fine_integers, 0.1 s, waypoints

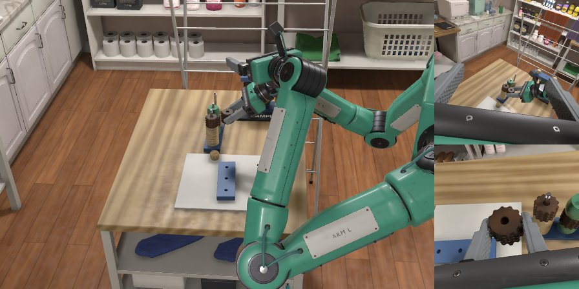R 707 -179 164, 74 35 -58, 43 -90 0, 38. L 523 105 536, 71 -67 -20, -68 -73 2, 110. Base. Camera 136 1229 1135, 32 -75 -58, -93 -38 -3
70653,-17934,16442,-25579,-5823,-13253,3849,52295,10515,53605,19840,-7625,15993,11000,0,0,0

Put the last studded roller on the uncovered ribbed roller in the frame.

72636,-24494,18197,-26048,-4898,-13468,2898,52282,10546,53608,19841,-7628,16004,11000,-26,-23,-1
